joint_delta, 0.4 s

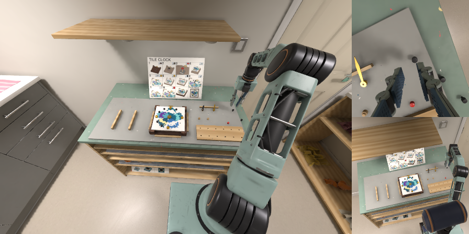R joints 28 47 13 69 -10 65 -6, 603 -221 953, -1 0 -100, -16 -99 0, 27. Torso joints 358. Base. Camera -3 139 1491, 65 4 -76, 6 -100 0

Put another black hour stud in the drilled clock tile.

R504518495497496480494500 B500500500
